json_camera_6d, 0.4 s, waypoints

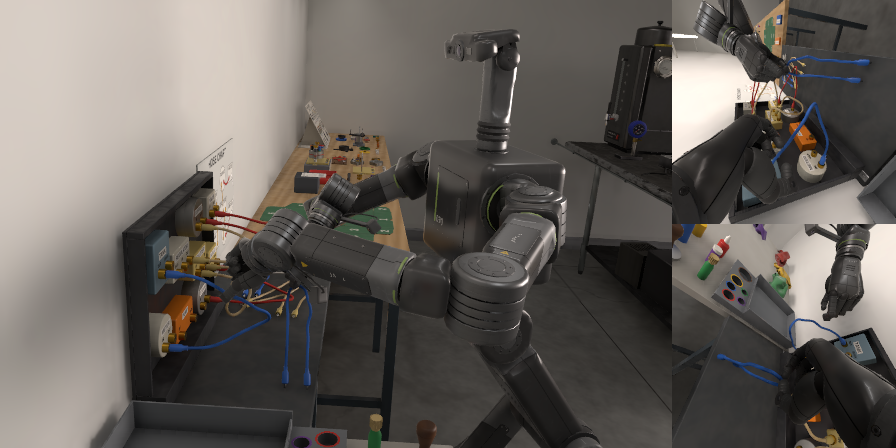R -86 132 1262, -36 89 29, -35 16 -92, 0, tips 17 38 107, 19 53 108, 6 45 63, -10 43 56, -22 42 51. L -188 122 1060, -73 60 34, -21 28 -94, 13, tips 17 -27 106, 17 -67 108, 6 -43 74, -10 -40 66, -22 -39 60. Base. Camera 1513, 4 -95 -29
{"right": {"position": [-0.086, 0.132, 1.262], "rotation": [0.866, 0.434, -0.247, -0.346, 0.165, -0.924], "gripper": 0.000, "thumb": [0.017, 0.038, 0.107], "index": [0.019, 0.053, 0.108], "middle": [0.006, 0.045, 0.063], "ring": [-0.010, 0.043, 0.056], "little": [-0.022, 0.042, 0.051]}, "left": {"position": [-0.188, 0.122, 1.060], "rotation": [0.654, 0.752, 0.080, -0.206, 0.278, -0.938], "gripper": 0.013, "thumb": [0.017, -0.027, 0.106], "index": [0.017, -0.067, 0.108], "middle": [0.006, -0.043, 0.074], "ring": [-0.010, -0.040, 0.066], "little": [-0.022, -0.039, 0.060]}, "base": [0.000, 0.000, 0.000]}

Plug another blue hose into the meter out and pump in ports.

{"right": {"position": [-0.083, 0.106, 1.211], "rotation": [0.849, 0.431, -0.306, -0.400, 0.146, -0.905], "gripper": 0.000, "thumb": [0.018, 0.047, 0.103], "index": [0.020, 0.046, 0.104], "middle": [0.006, 0.045, 0.063], "ring": [-0.011, 0.043, 0.056], "little": [-0.021, 0.042, 0.051]}, "left": {"position": [-0.188, 0.122, 1.059], "rotation": [0.653, 0.753, 0.079, -0.206, 0.278, -0.938], "gripper": 0.013, "thumb": [0.017, -0.026, 0.106], "index": [0.017, -0.067, 0.108], "middle": [0.007, -0.043, 0.074], "ring": [-0.010, -0.040, 0.066], "little": [-0.021, -0.039, 0.059]}, "base": [0.000, 0.000, 0.000]}
